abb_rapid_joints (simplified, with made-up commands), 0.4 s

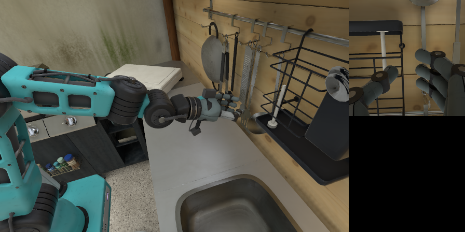R joints -3 18 108 2 -16 -91, 654 31 313, 94 3 -33, -4 100 -3, 19, tips 0 -18 120, 19 16 122, 0 16 122, -19 16 122. Camera 435 -296 613, 10 77 -63, 96 -24 -15
MoveAbsJ [-3.5,17.8,107.7,1.5,-16.1,-91.0], v10, fine, tool0;
g_MoveTo 18.9;
Set_thumb [0.0,-17.5,120.1];
Set_index [19.3,16.2,122.3];
Set_middle [0.0,16.2,122.3];
Set_ring [-19.3,16.2,122.3];

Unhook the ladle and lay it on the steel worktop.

MoveAbsJ [-6.0,30.0,104.1,2.1,-42.8,-88.6], v200, fine, tool0;
g_MoveTo 25.6;
Set_thumb [0.0,-21.5,121.8];
Set_index [19.3,19.5,123.7];
Set_middle [0.0,19.5,123.7];
Set_ring [-19.3,19.5,123.7];
